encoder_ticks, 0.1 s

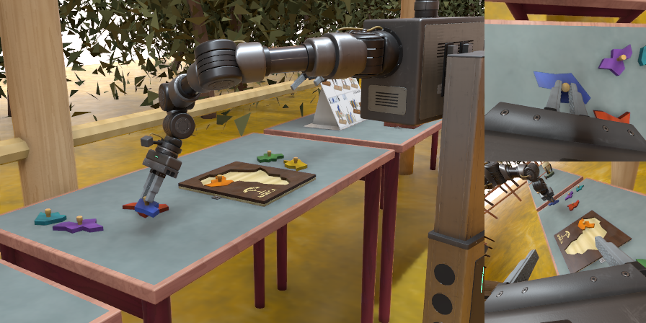R joints 71 34 -55 101 -61 19 -100, 528 -38 327, -5 88 -47, 97 -6 -22, 110. L joints 93 72 -117 88 -73 -28 15, 425 698 106, 3 51 -86, 100 -5 1, 15. Torso joints 909. Base. Camera -754 1389 558, 73 -63 -26, -66 -75 -2
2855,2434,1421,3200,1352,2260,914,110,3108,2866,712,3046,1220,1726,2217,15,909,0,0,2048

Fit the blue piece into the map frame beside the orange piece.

2853,2435,1421,3202,1353,2258,914,110,3113,2790,699,3050,1208,1731,2255,0,910,0,0,2048
